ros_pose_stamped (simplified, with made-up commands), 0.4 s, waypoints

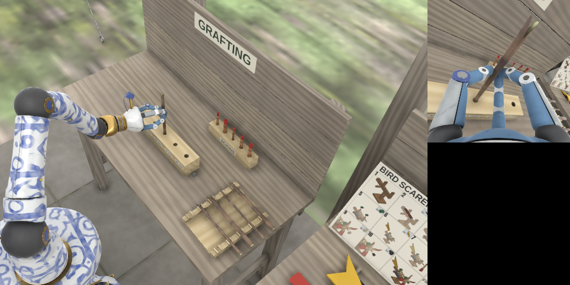R 628 278 957, 98 -12 -17, -12 -99 -2, 7, tips 0 -19 147, 7 4 146, -7 4 146. Base. Camera 149 -638 2067, 39 49 -78, 82 -58 4
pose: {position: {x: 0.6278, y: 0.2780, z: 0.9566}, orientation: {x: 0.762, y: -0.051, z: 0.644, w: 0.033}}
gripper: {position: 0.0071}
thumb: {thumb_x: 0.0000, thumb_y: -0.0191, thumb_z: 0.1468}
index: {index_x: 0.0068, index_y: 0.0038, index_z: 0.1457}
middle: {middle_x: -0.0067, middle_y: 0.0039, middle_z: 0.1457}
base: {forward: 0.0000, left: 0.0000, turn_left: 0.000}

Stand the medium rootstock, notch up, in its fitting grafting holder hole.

pose: {position: {x: 0.6279, y: 0.2779, z: 0.9232}, orientation: {x: 0.762, y: -0.051, z: 0.645, w: 0.032}}
gripper: {position: 0.0000}
thumb: {thumb_x: 0.0000, thumb_y: -0.0090, thumb_z: 0.1428}
index: {index_x: 0.0035, index_y: -0.0030, index_z: 0.1426}
middle: {middle_x: -0.0045, middle_y: -0.0022, middle_z: 0.1434}
